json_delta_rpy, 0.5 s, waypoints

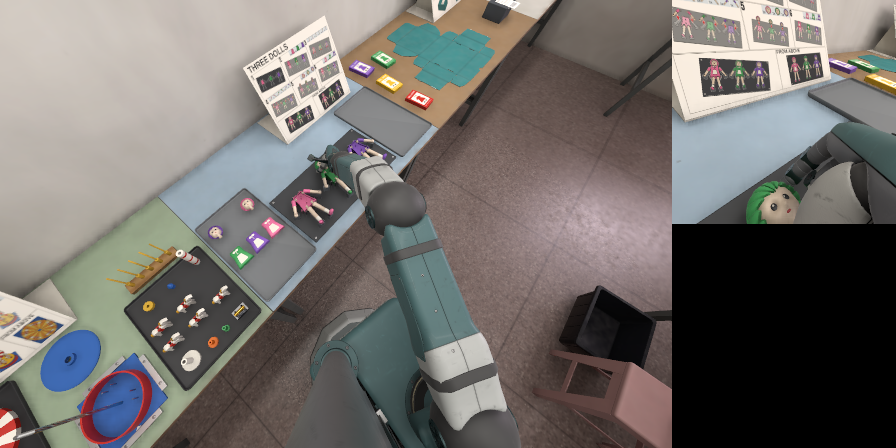R 287 735 833, -30 37 -88, 80 61 -2, 29, tips 14 16 125, 15 75 125, 7 44 63. Base. Head 53 66. Camera -24 221 1601, 24 33 -91, 80 -60 0

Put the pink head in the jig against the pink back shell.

{"arm": {"position": {"x": 0.0, "y": 0.1, "z": 0.9}, "grip": 0.37, "thumb": {"thumb_x": 0.1, "thumb_y": -4.1, "thumb_z": 0.0}, "index": {"index_x": 0.0, "index_y": 6.4, "index_z": 0.0}, "middle": {"middle_x": 0.0, "middle_y": -0.4, "middle_z": 9.6}}, "head": {"pan": -0.1, "tilt": 0.0}}
